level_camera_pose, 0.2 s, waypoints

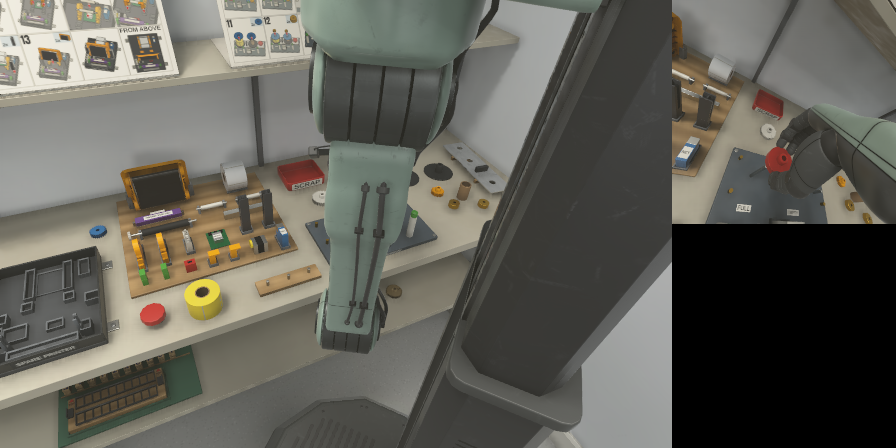R 44 597 796, 0 100 0, -14 0 99, 40, tips 20 27 149, 31 86 150, 8 85 149, -14 51 67. Base. Camera 747, 4 67 75, 100 -6 0
R511649449500600500486500599040t500500500i500500500m500500500r500500500 B500500500

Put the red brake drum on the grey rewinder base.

R510651449500600500485500599025t502519496i499490498m500492497
